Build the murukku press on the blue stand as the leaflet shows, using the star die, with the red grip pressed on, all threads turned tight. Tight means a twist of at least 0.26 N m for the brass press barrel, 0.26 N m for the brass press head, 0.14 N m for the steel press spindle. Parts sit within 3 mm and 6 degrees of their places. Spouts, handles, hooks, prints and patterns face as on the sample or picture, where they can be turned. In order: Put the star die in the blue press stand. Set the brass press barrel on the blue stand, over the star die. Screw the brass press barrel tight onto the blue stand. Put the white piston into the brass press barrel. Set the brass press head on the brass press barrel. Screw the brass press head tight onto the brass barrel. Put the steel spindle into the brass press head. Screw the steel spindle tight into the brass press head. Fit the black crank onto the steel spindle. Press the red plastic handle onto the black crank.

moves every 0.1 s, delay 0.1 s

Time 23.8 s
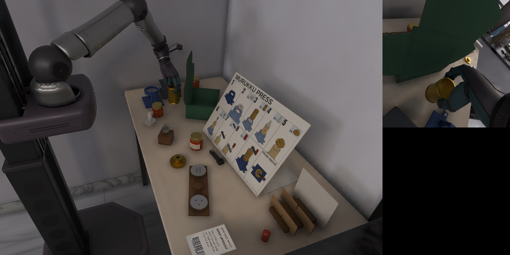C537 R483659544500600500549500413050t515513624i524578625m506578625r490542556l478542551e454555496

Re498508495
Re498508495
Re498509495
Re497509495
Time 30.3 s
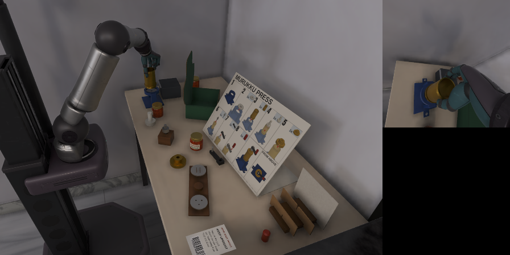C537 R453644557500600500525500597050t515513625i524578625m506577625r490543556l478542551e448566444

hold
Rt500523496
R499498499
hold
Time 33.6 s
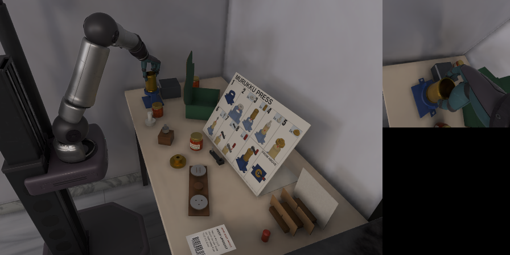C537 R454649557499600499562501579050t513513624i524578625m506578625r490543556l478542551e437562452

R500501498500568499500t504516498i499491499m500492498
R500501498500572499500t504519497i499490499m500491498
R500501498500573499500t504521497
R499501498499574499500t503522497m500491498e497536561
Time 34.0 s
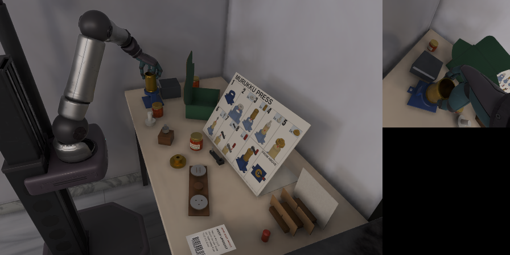C537 R454649557499600501598501520050t514512624i524578625m506577624r490543556l478542551e428563466

R499500498499574499500t504521497
R499502498499567500500t502514498i499494499m500494499
R499501498499545500500t501503500i500499500m500499500
R499501499499515500500t500498500i500502500m500501500
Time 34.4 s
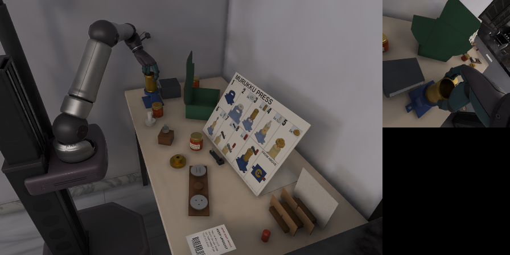C537 R454649557500600501573501432050t513512624i524577625m507577625r490543556l478542551e427576486

R500500499499478500500t501496500i500504500m500504500e501489488
R500500499500450500500t501495500i500507500m500506500r500500501l500500501
R500498499500434500500t501496500m500507500r500499502l500498504
R498498499500428500500t501499500m500504500r500498506l500499503
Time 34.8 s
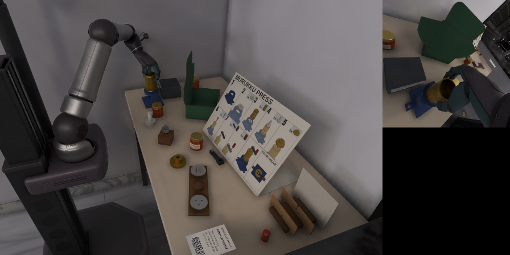C537 R454650557500600500589500454060t514507624i524583625m507582625r490543557l478542551e428574484

R498498500500427500500t501501500r500499504l501499504e504470442
R498499500501427500500t501502500
R499499499501429500500r501498503l501498504
R498499499501432500500t500506500i499494500m500495500r500499505l501498504e520491454
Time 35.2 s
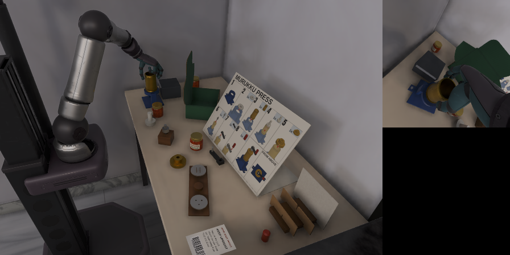C537 R454650557499600499596501528063t515507624i524585625m507585625r490541561l478541555e429563465

R498499499501436500500
R499499500501439500500t500506500l500500502e555517465
R500498500502451500500t500505500i500501500m500500501
R501497499503470500500t500505500i500497500m500498500
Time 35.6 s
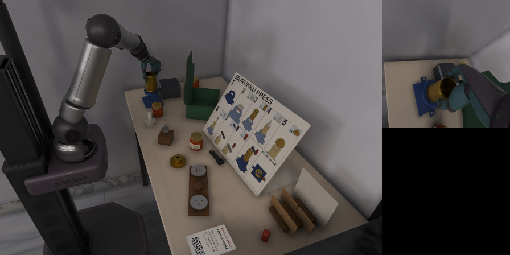C537 R453650557500600498539502592054t515512624i523581625m506581625r490540566l479539560e439563451

R500498499502497501500t500514499i500493500m500494499r500500497l501500498
R500500499501525501500t501522497i499489499m500490498
R500500499500546500500l501500497e446477526
R501499499500557500500t502523496i499489499m499490498r500500497l501500497
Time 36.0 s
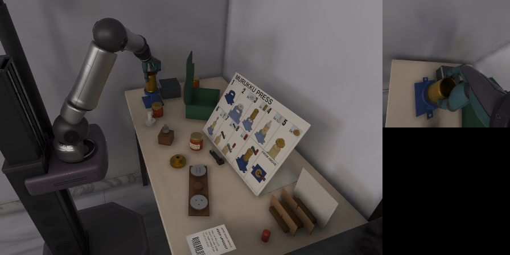C537 R453650557499600499540501592051t515514624i524579625m507580625r490540564l479539558e444565448

R501498499500562499500m499489498
R502498498501566499500r500500497l501500498
R502499498500570499500t503523496r500500497l500500498
R501499498500573499500e494525556
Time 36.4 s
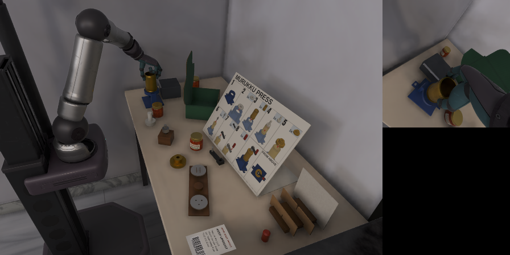C537 R453650557499600500591501540050t515514625i524579626m506579625r490540561l479539555e428561460

R501499498499574499500t502521496m500491498r500501497l500500498
R500499497499574499500t502520497i499491499m500492499l500501498
R500499497499573499500t502517498i499492499m500494499
R499499497499557499500t501508499i499497499m500497499r500499500l501500500
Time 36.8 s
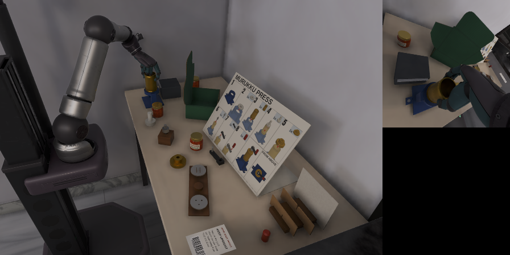C537 R454650557499600501594501465050t515513625i524578626m506579625r490541558l479539553e426570479

R499498497t500499500i500501500m500501500r500499501l500499501
R500498498499496500500t500498500i500503500m500503500e503500499
R500497498500463500500t500496500i500505500m500505500e502479475
R500498499500440500500t500496500i500506500m500506500r500500502l501500502
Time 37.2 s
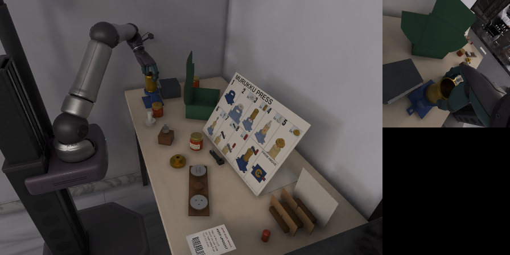C537 R454650557500600500573500431055t516510625i524580626m506581625r490540558l478539553e426578489

R499498499500430500500t499497500i500504500m500504500
R499499499500427500500t499499500r500501504l500501504
R499499500500426500500r500500504l500500504
R498499499500428500500t500501500r500500503e509480446
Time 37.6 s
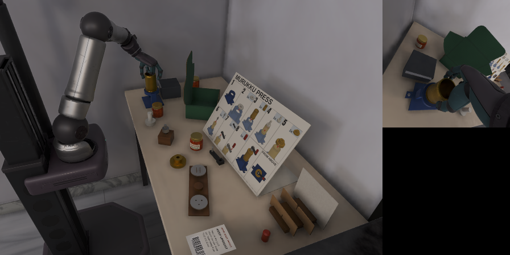C537 R454650557499600500600501495063t515507625i524585626m506585625r490540561l479539555e427566472

R498499499500432500500r500500502
R498499499501435500500t500504500i500495500m500495500r500500503l500500502
R498499500501438500500t500504500e542507464
R499499500502442500500t500504500m500495500
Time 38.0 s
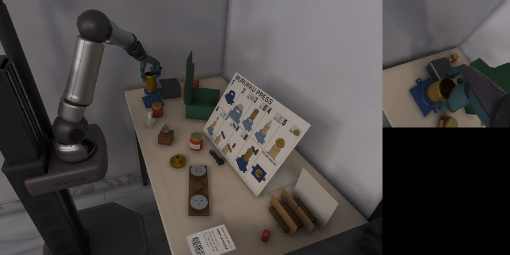C537 R453650557499600498564502577059t515509625i524583626m506583625r490540565l478539559e431561456

R501498500502458500500t500504500i500496500m500496500
R501498499t500504500i499500500m501500500
R500498499502492500500t500502500i500499500m500499500
Rt499511499i499495499m500496499r500501498l501500498
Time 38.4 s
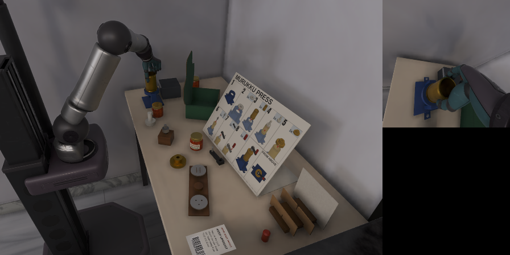C537 R454650557500600499523501597054t516512625i524580626m506580625r490540566l478539560e447566447

R500499499t500519497i500490499m500491498r500500497
Rt501522497i499490499m500490498l501500497
Rt501523496i499489499m500489498r500500497l501500497
R500499499500502500500i499488499m500489498r500500497
R500500499499517500500r500500497l501500497
